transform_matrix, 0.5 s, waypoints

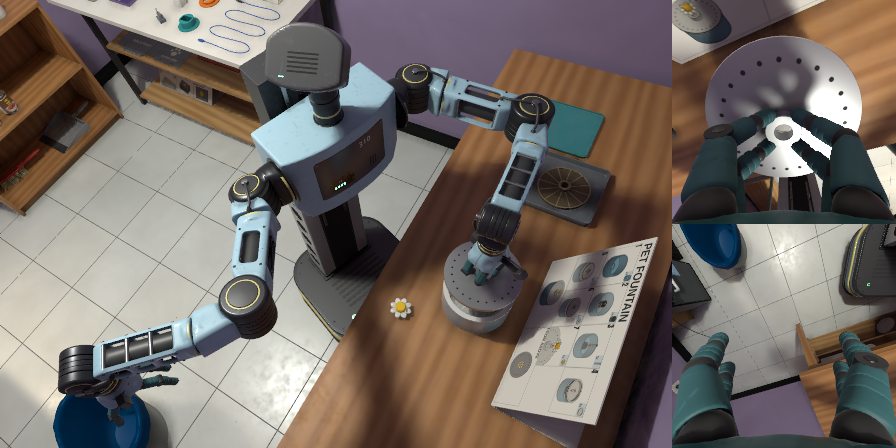R 216 -672 226, 0 0 -100, 0 100 0, 112, tips 19 -66 131, 19 66 131, -19 66 131, -19 -66 131. L 469 88 170, -1 0 -100, 1 -100 0, 14, tips 19 14 130, 19 -16 130, -19 -16 130, -19 16 130. Base. Camera 712 -353 1201, -48 22 -85, 61 78 -14
right matrix: -1.000 0.000 -0.002 0.216 0.000 1.000 0.001 -0.672 0.002 0.001 -1.000 0.226; gripper: 0.112; thumb: 0.019 -0.066 0.131; index: 0.019 0.066 0.131; middle: -0.019 0.066 0.131; ring: -0.019 -0.066 0.131
left matrix: 1.000 0.015 -0.007 0.469 0.015 -1.000 0.004 0.088 -0.007 -0.004 -1.000 0.170; gripper: 0.014; thumb: 0.019 0.014 0.130; index: 0.019 -0.016 0.130; middle: -0.019 -0.016 0.130; ring: -0.019 0.016 0.130
base: 0.000 0.000 0.000

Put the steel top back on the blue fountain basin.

right matrix: -1.000 0.000 -0.002 0.216 0.000 1.000 0.000 -0.672 0.002 0.000 -1.000 0.226
left matrix: 1.000 0.000 -0.001 0.475 0.000 -1.000 0.001 0.079 -0.001 -0.001 -1.000 0.164; gripper: 0.000; thumb: 0.019 0.004 0.126; index: 0.019 0.001 0.123; middle: -0.019 0.001 0.123; ring: -0.019 -0.002 0.123
